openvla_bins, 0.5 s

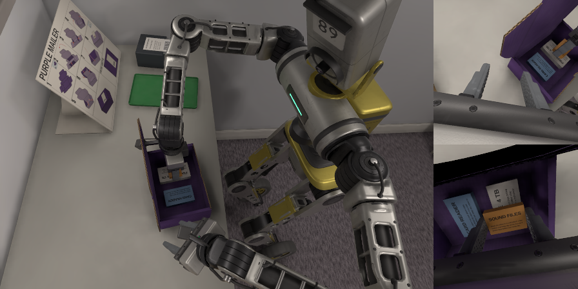R -136 71 935, -8 54 84, -27 -82 50, 60. L -99 223 730, -65 1 76, 56 -67 49, 52. Base. Camera 892, 8 -54 -84

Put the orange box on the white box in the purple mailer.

126 138 143 128 128 128 137 128 128 128 128 128 128 120 128 128 128
